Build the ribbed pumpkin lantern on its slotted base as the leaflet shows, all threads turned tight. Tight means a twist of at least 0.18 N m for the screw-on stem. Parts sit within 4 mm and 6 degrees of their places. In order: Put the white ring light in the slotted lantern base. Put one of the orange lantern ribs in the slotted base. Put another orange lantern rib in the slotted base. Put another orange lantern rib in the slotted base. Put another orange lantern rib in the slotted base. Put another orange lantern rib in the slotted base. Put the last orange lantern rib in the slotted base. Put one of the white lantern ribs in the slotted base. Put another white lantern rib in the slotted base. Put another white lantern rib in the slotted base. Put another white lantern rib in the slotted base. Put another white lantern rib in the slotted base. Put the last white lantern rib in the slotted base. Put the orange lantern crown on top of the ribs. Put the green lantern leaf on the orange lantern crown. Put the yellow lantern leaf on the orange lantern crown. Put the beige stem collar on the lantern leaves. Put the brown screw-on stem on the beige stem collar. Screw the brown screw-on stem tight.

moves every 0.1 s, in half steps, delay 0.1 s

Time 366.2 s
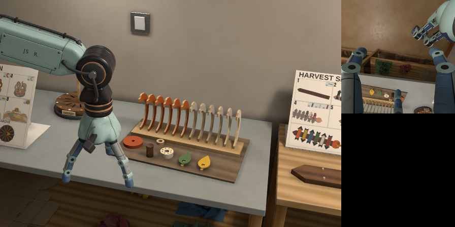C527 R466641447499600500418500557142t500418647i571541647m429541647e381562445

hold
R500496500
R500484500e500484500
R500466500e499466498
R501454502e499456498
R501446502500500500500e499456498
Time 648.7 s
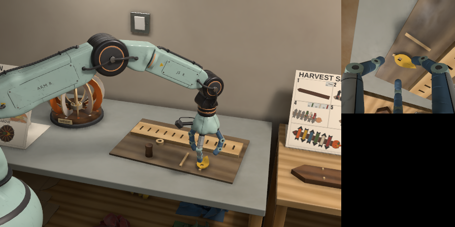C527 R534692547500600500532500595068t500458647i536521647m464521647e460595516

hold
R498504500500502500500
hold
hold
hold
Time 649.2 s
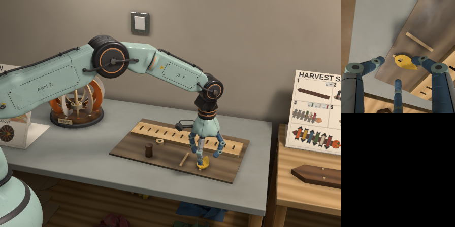C527 R534694547500600500533500595068t500458647i536521647m464521647e461596516

R498516500500502500500t500503499i496498499m504498499
R494532501500504500500t500508499i490494498m510495498
R494540501t500503499i496497499m504498499
R496538501502502500500t500500501i501501501m499501501
R498534500i504502501m496502501
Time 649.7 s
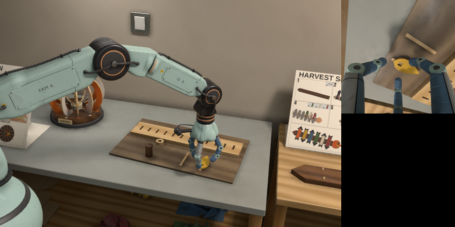C527 R533699547500600500534500594055t500463646i530517646m470518646e461598516

R500526498
R500514500
hold
hold
Rm505497500
Ri497499500m504498501
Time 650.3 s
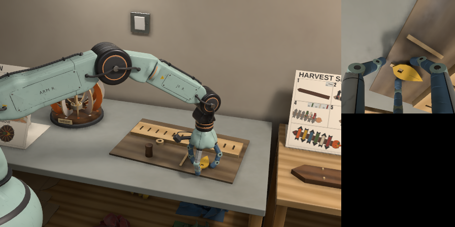C527 R533705547500600501535500594061t500461647i533519646m466520647e462601516

Ri496498502
Rm504498501
Ri498499501m504498501
Rm504498501
Rm504498501
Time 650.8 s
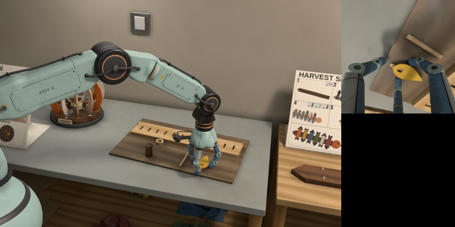C527 R533704547500600501535499594055t500461647i531518648m471517648e462601516

Rm504498501
Ri498499500m503497501
Rm503497501
Rm503496501
Ri498499501
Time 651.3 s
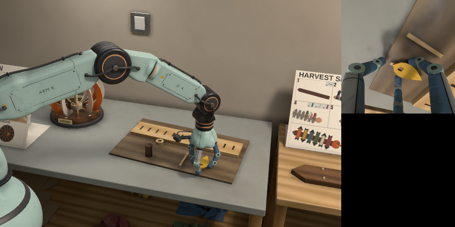C527 R533704547501600501535499594053t500461647i530517648m474515649e462601516

Rm503497501
Ri497499500
R498500498
R498492498i496499499m502499500
R500482500
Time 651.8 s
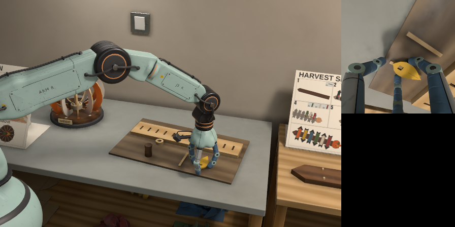C527 R533704547501600501535499594052t500461647i531517649m476513651e462600516

R502476500i497499499m503500500
R500482500
hold
hold
Rm503499501
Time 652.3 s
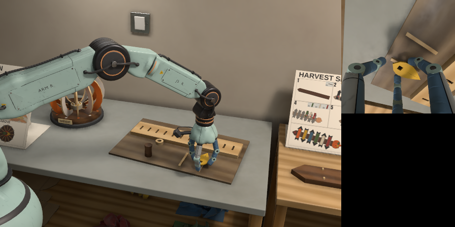C527 R533700547500600500535500594051t500461647i530516649m475512651e461598516

R500498500
R491486506498504500500
R480472514498506500500
R457462533500512500500
R436460547500520500500
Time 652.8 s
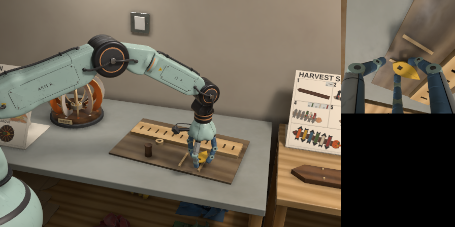C527 R531697549500600500537500593051t500461647i530516649m475512653e459595517

R423460555498522500500
R418462560498524500500
R418466560500524500500
R418468560500524500500
R416468561498524500500
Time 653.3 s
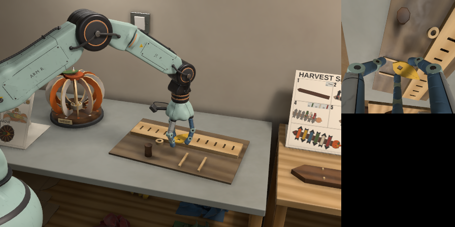C527 R511686564501600499555500583051t500461647i530516649m475512653e447579524

R416468561498524500500
R416468561500524500500
R416466563500526500500
R418468560500526502500
R417468558500524502500
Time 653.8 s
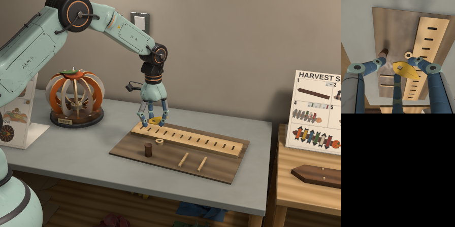C527 R488677580502600498573500568051t500461647i530516649m475512653e432569531

R417468558498524500500
R416466561498524500500
R416466563500524500500
R418466560500524500500
R417468558500524500500
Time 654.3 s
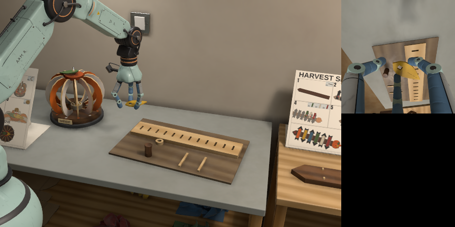C527 R465668597502600496587500549051t500461647i530516649m475512653e420565536

R418468560500526500500
R416466561500526500500
R418466560500524500500
R418466560500524500500
R416468561498524500500
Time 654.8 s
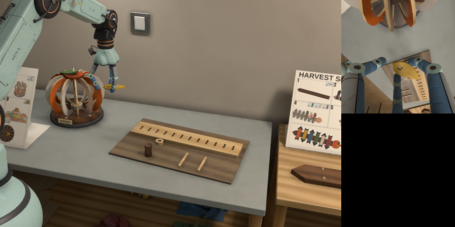C527 R443659613502600496596500528051t500461647i530516649m475512653e409565542

R416468561498524498500
R418468560500524498500
R416470561500524500500
R417472558500524500500
R427478555500522500500
